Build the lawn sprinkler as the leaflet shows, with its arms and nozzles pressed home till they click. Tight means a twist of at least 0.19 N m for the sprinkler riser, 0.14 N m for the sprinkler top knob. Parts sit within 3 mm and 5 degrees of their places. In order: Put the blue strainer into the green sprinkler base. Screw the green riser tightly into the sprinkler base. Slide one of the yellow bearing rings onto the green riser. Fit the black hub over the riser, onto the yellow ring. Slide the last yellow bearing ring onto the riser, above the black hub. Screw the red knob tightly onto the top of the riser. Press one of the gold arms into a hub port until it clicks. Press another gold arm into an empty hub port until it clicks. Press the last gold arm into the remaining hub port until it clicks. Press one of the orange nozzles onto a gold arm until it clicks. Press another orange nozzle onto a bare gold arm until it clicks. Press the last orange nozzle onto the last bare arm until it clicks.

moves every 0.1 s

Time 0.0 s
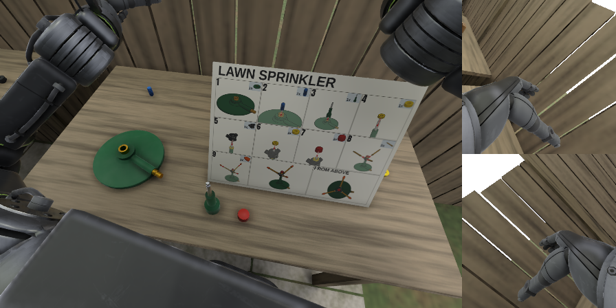C556 R551522348454499589589495546081t513490603i518589604m503590605r489590602l476588586e612548264 L456541365563505578578495438081t513510603i518411604m503411605r489410602l476412586e392579288

R500499498 L500499498
R501498498 L500498498
R501494498e500495500 L500494499e501495501
R501488499e500489500 L501488499e501489501
R500482499e500482500 L501481499e501482500
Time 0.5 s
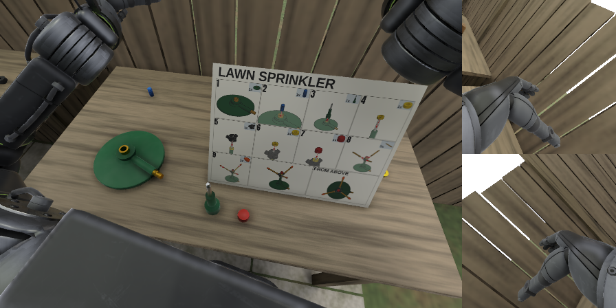C556 R551522348454499589589495546081t513490603i518589604m503590605r489590602l476588586e612548264 L456541365563505578578495438081t513510603i518411604m503411605r489410602l476412586e392579288

R500476498e500477500 L500476498e500476500
R500471498e499474501 L500470498e500473502
R501467498e499472501 L500467498e501471504
R501469499e499472501 L501469498e501472503
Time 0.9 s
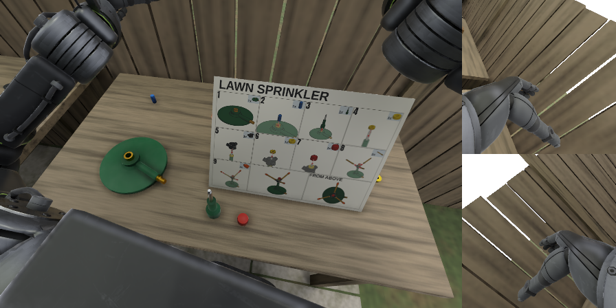C556 R551521348454499589589495546081t513490603i518589604m503590605r489590602l476588586e612547265 L456540365563505578578495438081t513510603i518411604m503411605r489410602l476412586e392579289

R501470499e500472500 L501470499e501472502
R500472499e500473500 L500472499e500473501
R500474498e500475500 L500473498e500475501
R500476498e500477500 L500475498e500477500
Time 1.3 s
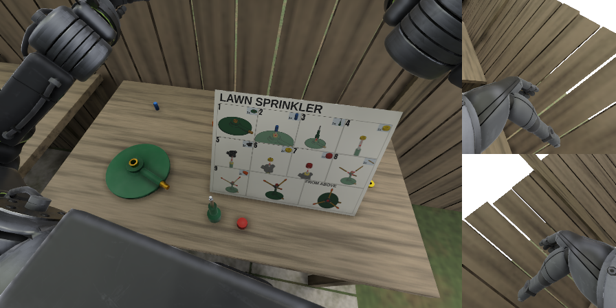C556 R551520348454499589588495546081t513490603i518589604m503590605r489590602l476588586e611547265 L456539365563505578578495438081t513510603i518411604m503411605r489410602l476412586e392578289

R501475498e500477500 L500474498e501476500
R501473498e500475500 L500473499e500474500
R501474498e500475500 L501474498e500474500
R501474498e500475500 L501474498e500474500
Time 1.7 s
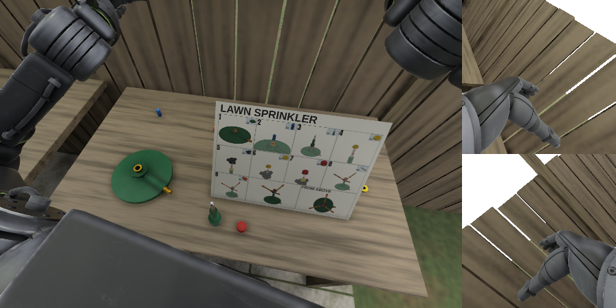C556 R551520348454499589589495546081t513490603i518589604m503590605r489590602l476588586e612547265 L456540365563505578578495438081t513510603i518411604m503411605r489410602l476412586e392578289

R500473499e500474500 L501473498e501474501
R500473499e500473500 L500473499e501474501
R500474498e500474500 L500474499e500475500
R501474498e500475500 L500474498e500475500
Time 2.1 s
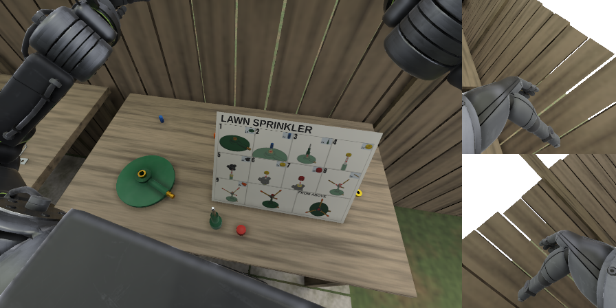C556 R551521348454499589589495546081t513490603i518589604m503590605r489590602l476588586e611547265 L456540365563505578578495438081t513510603i518411604m503411605r489410602l476412586e392578289

R501473498e500475500 L500473498e500475500
R501473498e500475500 L500473498e500474501
R501476498e500476500 L500475498e500476500
R500478498e500478500 L501478498e500478499
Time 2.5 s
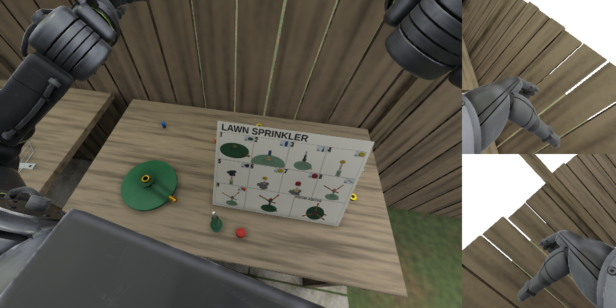C556 R551520348454499589589495546081t513490603i518589604m503590605r489590602l476588586e612547264 L456540365563505578578495438081t513510603i518411604m503411605r489410602l476412586e392578289

R500482499e501480500 L501482498e500480497
R500487499e500485500 L501488498e500486498
R501494498
R501498498 L500497499
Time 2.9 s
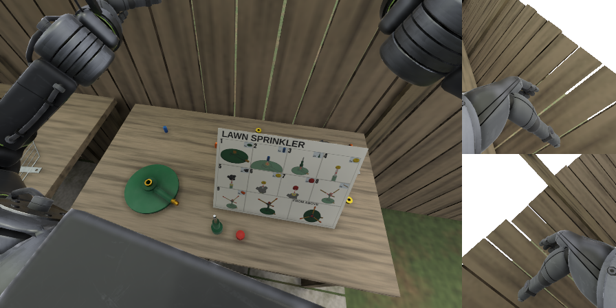C556 R551522348454499589589495546081t513490603i518589604m503590605r489590602l476588586e612548264 L457542365563505578578495438081t513510603i518411604m503411605r489410602l476412586e392579288

L500498499
hold
hold
hold
B501500501
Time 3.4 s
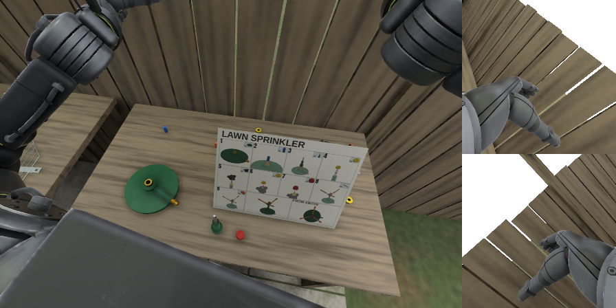C556 R551522348454499589589495546081t513490603i518589604m503590605r489590602l476588586e612548264 L456541365563505578578495438081t513510603i518411604m503411605r489410602l476412586e392579288

B503499509
B508498521
B514497534
B519496546
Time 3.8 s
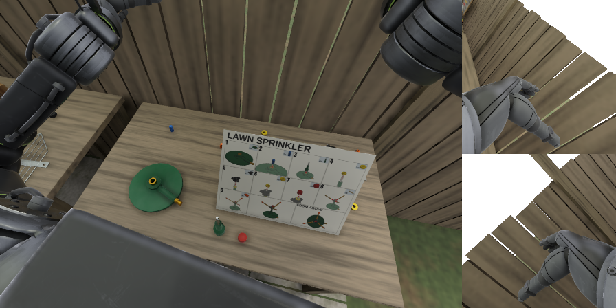C556 R551522348454499589589495546081t513490603i518589604m503590605r489590602l476588586e612548265 L457541366563505578578495438081t513510603i518411604m503411605r489410602l476412586e392579289

B523495556
B526495565
B528495571
B530495575
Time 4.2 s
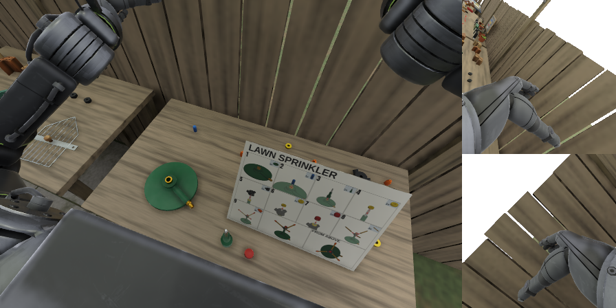C556 R551522348454499589589495546081t513490603i518589604m503590605r489590602l476588586e611548264 L456541365563505578578495438081t513510603i518411604m503411605r489410602l476412586e391579288

B531494576
B530494575
B529495572
B527495566
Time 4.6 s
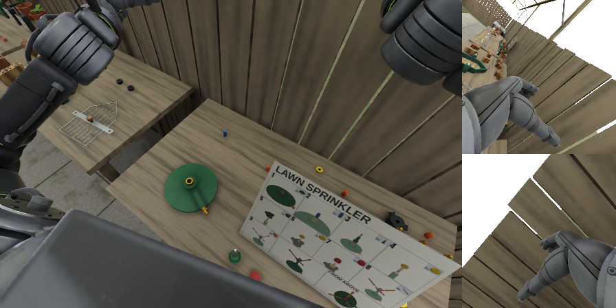C556 R551522348454499589589495546081t513490603i518589604m503590605r489590602l476588586e611548264 L456541365563505578578495438081t513510603i518411604m503411605r489410602l476412586e391579288

B523496558
B519496549
B515497538
B510498525
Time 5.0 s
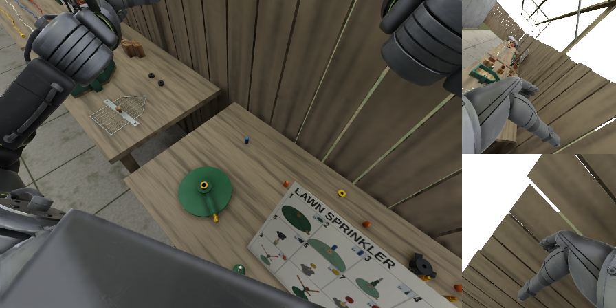C556 R551522348454499589589495546081t513490603i518589604m503590605r489590602l476588586e612547264 L456541365563505578578495438081t513510603i518411604m503411605r489410602l476412586e392579287

B504499511
hold
hold
hold
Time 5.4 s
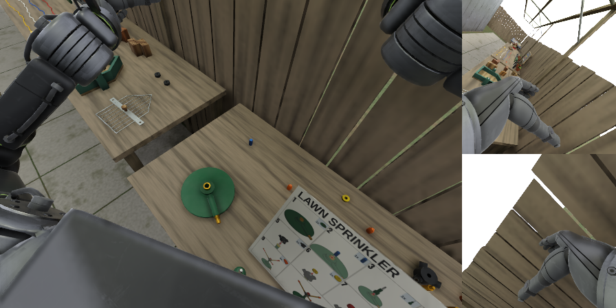C556 R551522348454499589589495546081t513490603i518589604m503590605r489590602l476588586e612547264 L456541365563505578578495438081t513510603i518411604m503411605r489410602l476412586e392579288

hold
hold
hold
Li499500500m500511500r500504501
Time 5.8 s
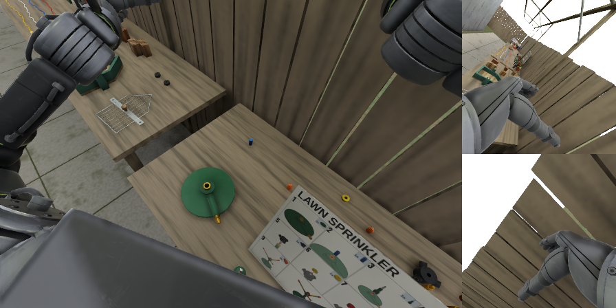C556 R551522348454499589589495546081t513490603i518589604m503590605r489590602l476588586e612548264 L456541365563505578578495438081t513510603i518411604m503411605r489410602l476412586e392579288

Li497500500m500533492r500524499l501513505
Li496500500m501548473r501551481l504539502
Li496500500m502540461r502550460l506553481
Lm502520466r503530457l505540461
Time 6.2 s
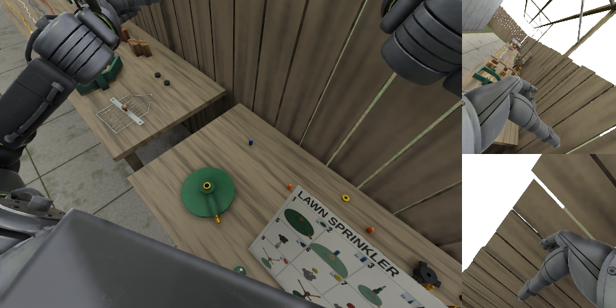C556 R551522348454499589589495546081t513490603i518589604m503590605r489590602l476588586e612548264 L456541365563505578578495438063t513510603i514411604m504458581r490459585l479451587e392579288

Lr502507471l503517465
hold
Lr500499497l500498495
L504506498499501501500t500496501i500504501r500500499l500499497
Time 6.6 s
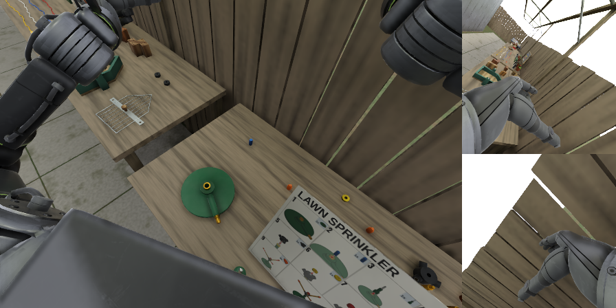C556 R551522348454499589589495546081t513490603i518589604m503590605r489590602l476588586e612548264 L456541365563505578578495438060t513511603i513412604m505463563r492466556l482467552e392579288

L512524500497502504500t500490501i500510501
L521543503495503507500t500488501i500512501e507513500
L527556505493504509500t500487500i500509499e510517501
L531562505492505510500t500488500i500508499e513520502
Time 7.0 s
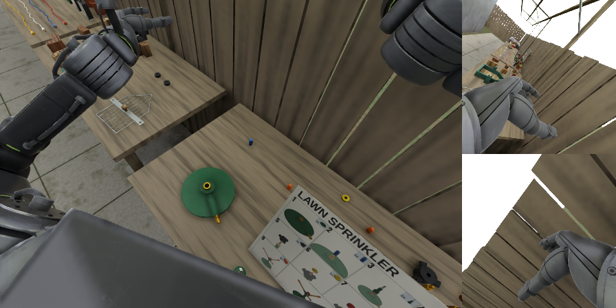C556 R551522348454499589589495546081t513490603i518589604m503590605r489590602l476588586e612548264 L462554367564513576576497436041t513498605i513425606m505463563r492466556l482467550e394583288

L532564505491506511500t500488500i500510500e516524503
L532565504491506511500t500494500e519525503
L532564504491506511500t501479497i502520497m500500498r500500498l500500499e521526503
L532564504492506511500t500499500i500502500m500500499r499500500e522525503
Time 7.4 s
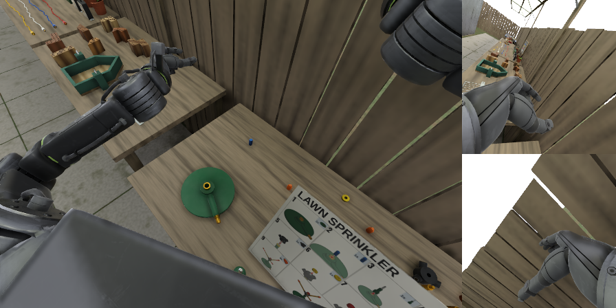C556 R551522348454499589589495546081t513490603i518589604m503590605r489590602l476588586e612548264 L473577369566529569572499431022t513485604i513438605m506463562r492466555l482467550e400592288

L532564505492506511500t500498500i500501500e524524504
L532565505492506511500i499495501m500500501r500500501e526523504
L532565505491505510500l501500501e527522504
L532565505491505510500e529521505
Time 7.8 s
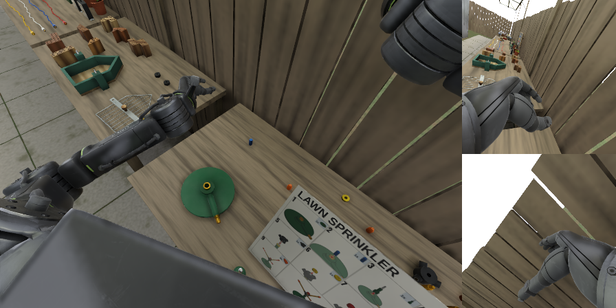C556 R551522348454499589589495546081t513490603i518589604m503590605r489590602l476588586e612548264 L484601371566544561567501426019t513483604i513439605m506463562r492466556l482467550e408600289

L532564505491505511500e531519506
L532564505491506511500e532518506
L531564506491506511500e534516507
L531565506492505510500e536515507
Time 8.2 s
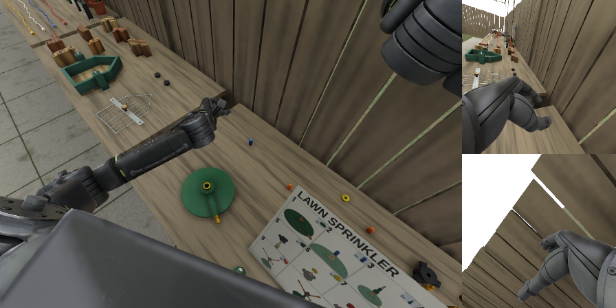C556 R551522348454499589589495546081t513490603i518589604m503590605r489590602l476588586e611548264 L496624373563558551562501422019t513483604i513439605m506463562r492466556l483467550e419607291

L532564506492505510500e539513508
L532565506492505511500e542511509
L531564506491505511500
L529561505492505510500
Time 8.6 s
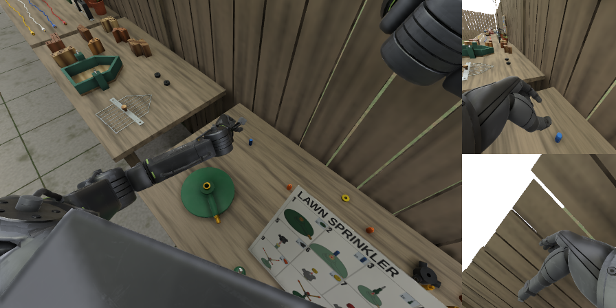C556 R551522348454499589589495546081t513490603i518589604m503590605r489590602l476588586e611548264 L507648375558570541557501418019t513483604i513439605m506463562r492466556l483467550e433611294

L526553504493504509500
L520541503494503507500
L512526502496502505500
L506514501
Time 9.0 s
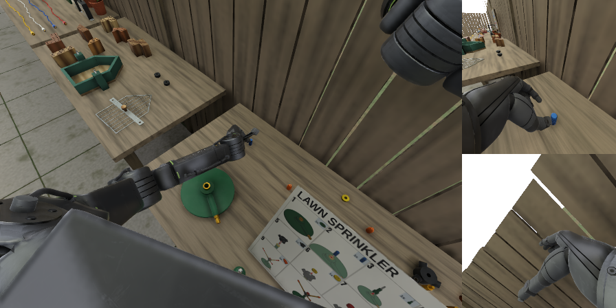C556 R551522348454499589589495546081t513490603i518589604m503590605r489590602l476588586e611548264 L514664376553578533553500415019t513483604i513439605m506463562r492466556l483467550e446613295

hold
hold
hold
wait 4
L499498498
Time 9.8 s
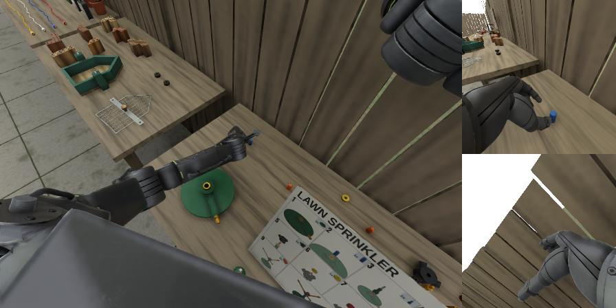C556 R551522348454499589589495546081t513490603i518589604m503590605r489590602l476588586e611548264 L515666377552579532553500415019t513483604i513439605m506463562r492466556l483467550e448613296

hold
hold
hold
L503507503
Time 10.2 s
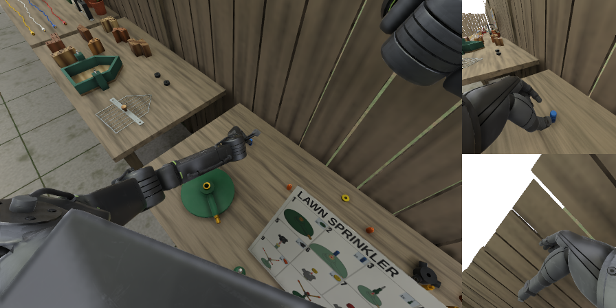C556 R551522348454499589589495546081t513490603i518589604m503590605r489590602l476588586e611548264 L515666376552579532553500415019t513483604i513439605m506463562r492466556l483467550e447613296

L506515506
L510519507
L511520507
L510516506
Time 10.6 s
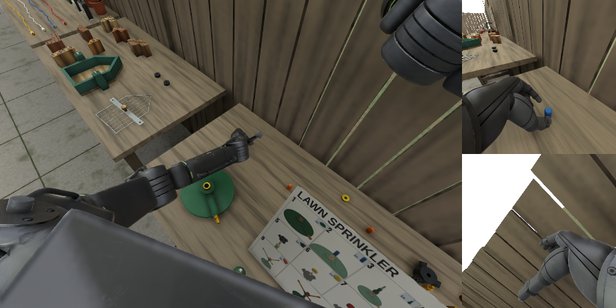C556 R551522348454499589589495546081t513490603i518589604m503590605r489590602l476588586e611548264 L518672379552579532553500415019t513483604i513439605m506463562r492466556l483467550e454612296

L508512504t500497500i500502500
L504507501t500495500i500505500
L501502500500499500500
Lt500496500i500505500
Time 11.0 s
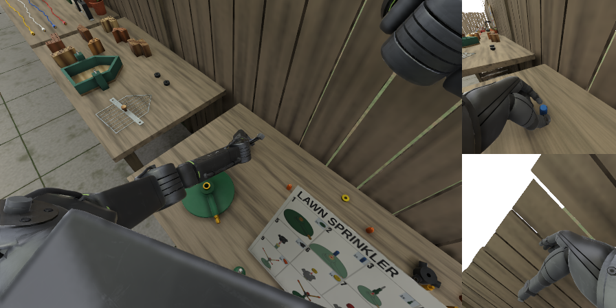C556 R551522348454499589589495546081t513490603i518589604m503590605r489590602l476588586e611548264 L520675380552579533553500415013t513479604i513443605m506463562r492466556l483467550e460611297

L499499499500500500500t500496500i500505500
Li500505500
Lt499496500i500505500
Lt499496500i500505500
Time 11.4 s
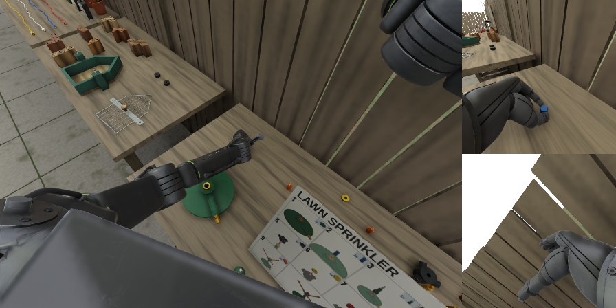C556 R551522348454499589589495546081t513490603i518589604m503590605r489590602l476588586e611548264 L520675380552579532553500415006t513475604i513448606m506463562r492466556l483467550e460611297

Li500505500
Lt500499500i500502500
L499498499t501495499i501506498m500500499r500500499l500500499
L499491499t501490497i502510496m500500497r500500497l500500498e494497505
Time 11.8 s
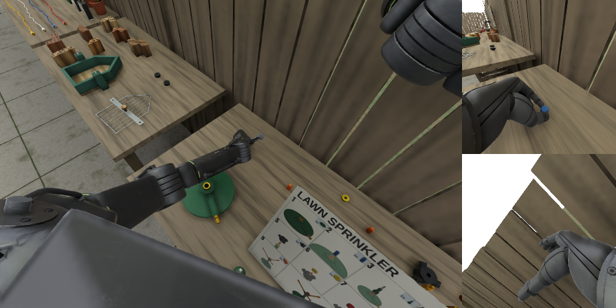C556 R551522348454499589589495546081t513490603i518589604m503590605r489590602l476588586e611548264 L520675380552579532553500415004t513474605i513451606m506463562r492466555l482467550e460611297

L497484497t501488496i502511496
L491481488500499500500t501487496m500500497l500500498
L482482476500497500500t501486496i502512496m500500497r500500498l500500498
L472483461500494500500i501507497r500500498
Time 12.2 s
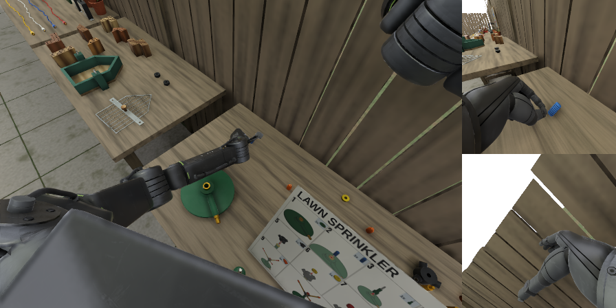C556 R551522348454499589588495546081t513490603i518589604m503590605r489590602l476588586e611547264 L516669375551579534555500416000t513466603i515457603m506463558r492466552l482467547e452613296

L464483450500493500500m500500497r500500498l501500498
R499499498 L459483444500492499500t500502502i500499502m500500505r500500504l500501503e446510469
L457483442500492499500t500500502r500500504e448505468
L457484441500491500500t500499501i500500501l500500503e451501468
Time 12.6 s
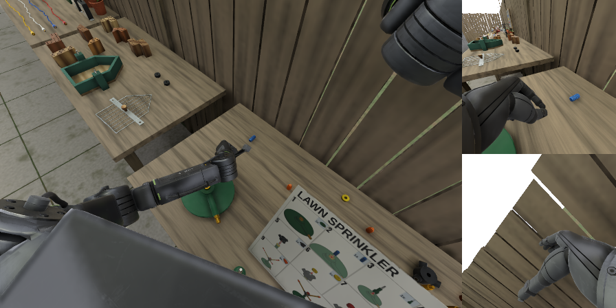C556 R551522348454499589588495546081t513490603i518589604m503590605r489590602l476588586e612548264 L502663357548579538562500422000t513467605i514456605m506463562r492467555l482468549e433617286

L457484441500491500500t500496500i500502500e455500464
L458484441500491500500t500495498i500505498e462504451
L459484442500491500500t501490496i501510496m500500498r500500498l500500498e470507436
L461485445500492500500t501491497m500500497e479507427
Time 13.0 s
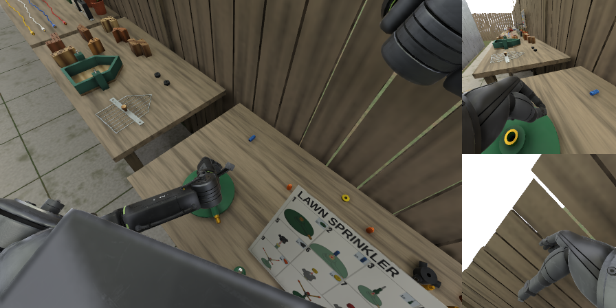C556 R551522348454499589588495546081t513490603i518589604m503590605r489590602l476588586e612548264 L488657337544579542570499429000t512465604i514457605m506463562r492466554l482467549e419617269

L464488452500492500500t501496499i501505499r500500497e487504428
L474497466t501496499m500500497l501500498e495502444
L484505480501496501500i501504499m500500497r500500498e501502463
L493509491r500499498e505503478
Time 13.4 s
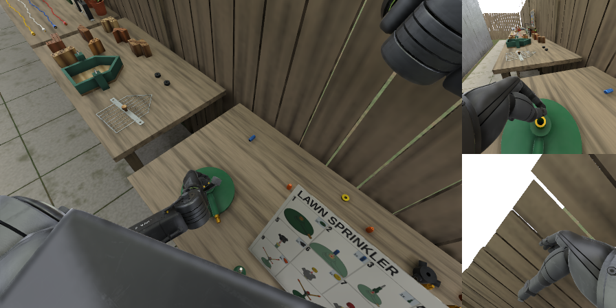C556 R551522348454499589588495546081t513490603i518589604m503590605r489590602l476588586e612548265 L480656326542579545574499433000t512466604i514457605m506463558r492466552l483467547e416618250

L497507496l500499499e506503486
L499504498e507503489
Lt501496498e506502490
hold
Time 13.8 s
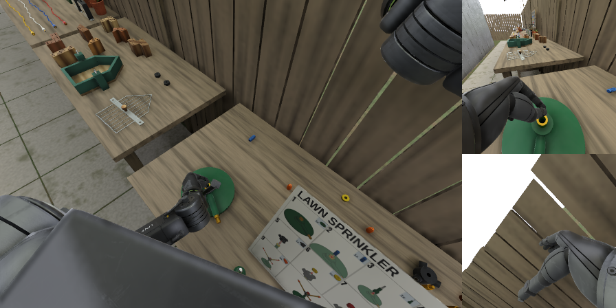C556 R551522348454499589589495546081t513490603i518589604m503590605r489590602l476588586e611548264 L479658325541579546574500433000t512466604i514457605m506463557r492466551l482466546e418619245

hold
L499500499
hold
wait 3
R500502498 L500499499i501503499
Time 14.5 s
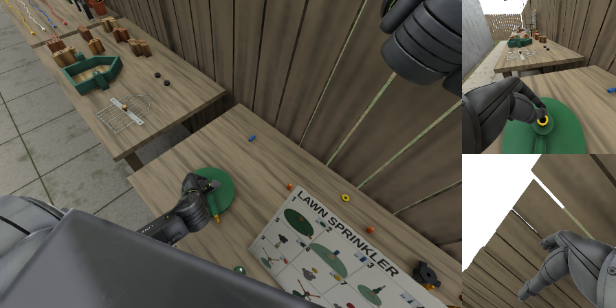C556 R551522348454499589589495546081t513490603i518589604m503590605r489590602l476588586e612548265 L479658325541579546574500433000t512466604i515458605m506463557r492466551l482466546e418619244

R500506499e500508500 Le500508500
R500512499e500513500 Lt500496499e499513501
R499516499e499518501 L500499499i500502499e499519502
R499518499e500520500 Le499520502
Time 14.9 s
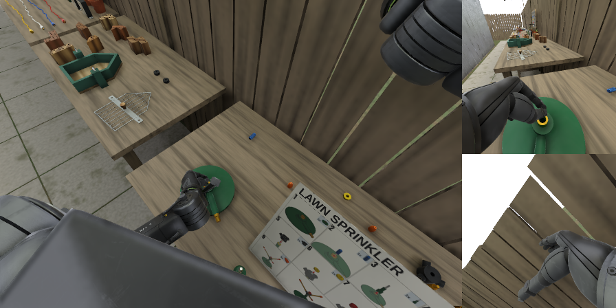C556 R551522348454499589589495546081t513490603i518589604m503590605r489590602l476588586e612547265 L479654325541579546574500433000t512467604i515459605m506463557r492466551l482466546e418618244

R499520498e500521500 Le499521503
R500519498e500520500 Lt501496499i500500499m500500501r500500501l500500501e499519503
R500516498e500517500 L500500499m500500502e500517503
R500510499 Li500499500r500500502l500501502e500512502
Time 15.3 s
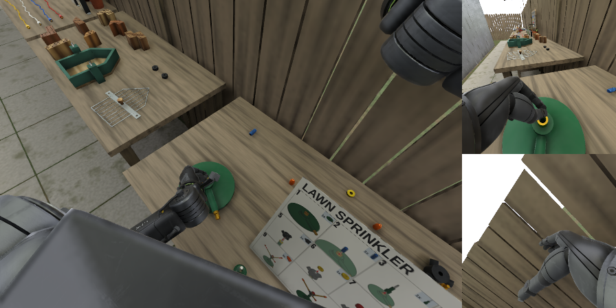C556 R551522348454499589589495546081t513490603i518589604m503590605r489590602l476588586e612547264 L479647325541579546574500433000t512468605i515459605m506463558r492466552l482466547e417618245

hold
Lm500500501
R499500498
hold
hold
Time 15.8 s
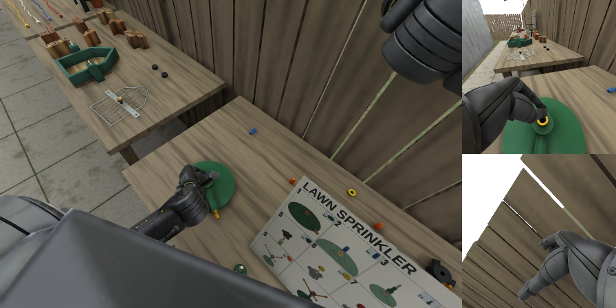C556 R551522348454499589589495546081t513490603i518589604m503590605r489590602l476588586e612548265 L479646325541579546574500433000t512468605i515459605m506463560r492466553l482467548e417619245

R500500499
hold
Lt500496499
hold
L508502511t500500499i500496501m500500501r500500501e517508501
L518505527t500508500i499487502m500500502l500500501e541518502
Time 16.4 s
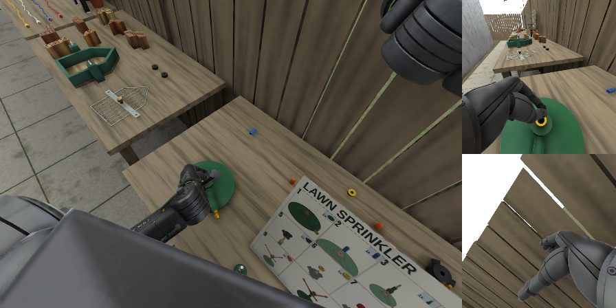C556 R551522348454499589589495546081t513490603i518589604m503590605r489590602l476588586e612548265 L481647328541579546574500433000t512468604i515458605m506463560r492466553l482467548e419620245

L530508544t500515499i498480501m500500502r500500502e560523512
L538511554t500515500i498480500m500500502l500500502
L542512560t500510500i498488499
L543512562t500504500i499495499r500501501
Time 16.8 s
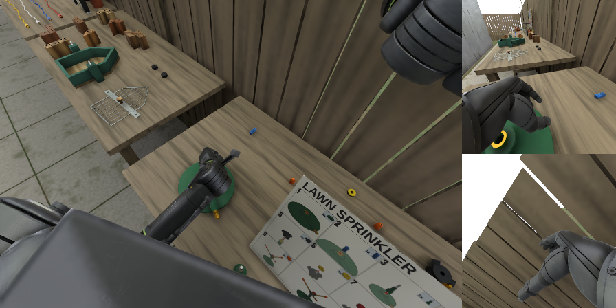C556 R551522348454499589589495546081t513490603i518589604m503590605r489590602l476588586e611548265 L493651346541579546575500433020t512483604i513439606m506463562r492466555l482467550e439626253

L543511562500501499500t501500500e548498555
L543511562e547491557
L543510562i500501500e543483561
L543510561e539475565
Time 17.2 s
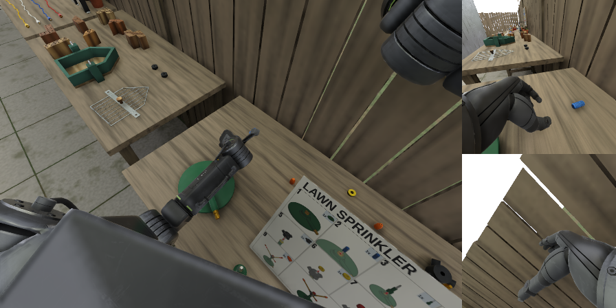C556 R551522348454499589589495546081t513490603i518589604m503590605r489590602l476588586e611548264 L508655368542579545574499433019t513483604i513439606m506463562r492467555l482467550e455624273

L537509554e532470562
L528507545t500499500e529470550
L518504531
L510501517
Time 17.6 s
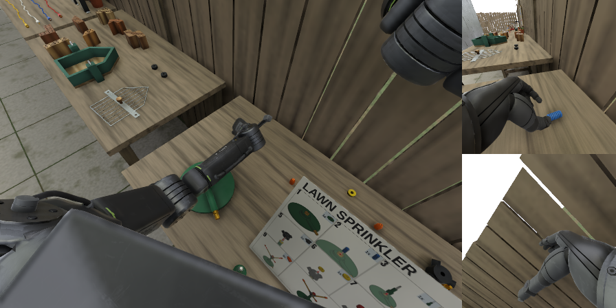C556 R551522348454499589589495546081t513490603i518589604m503590605r489590602l476588586e611548264 L518658383542579545574499433018t513482604i513439606m506463562r492467555l482467550e466615290

L504500507
L501499502
hold
hold
hold
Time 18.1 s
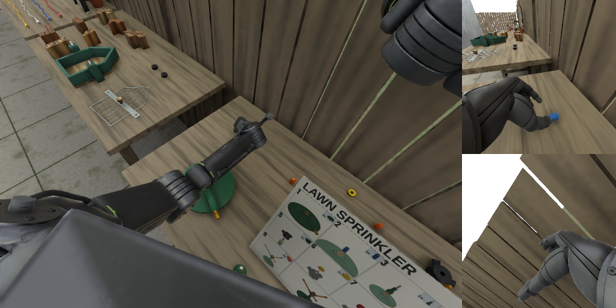C556 R551522348454499589589495546081t513490603i518589604m503590605r489590602l476588586e611548264 L519658384542579545574499433018t513482604i513439606m506463562r492467555l482467550e468613292

L502506502501502500500
L504513504
L504517506501503500500
L504516505
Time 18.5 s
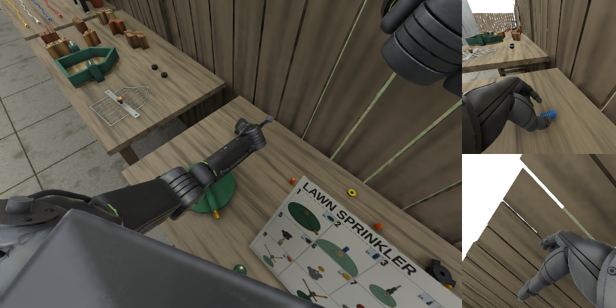C556 R551522348454499589589495546081t513490603i518589604m503590605r489590602l476588586e611548264 L520663386543578545572500431018t513482604i513439606m506463562r492467555l482467550e470612294

L503515505
L504513504
L504512503
L503511502
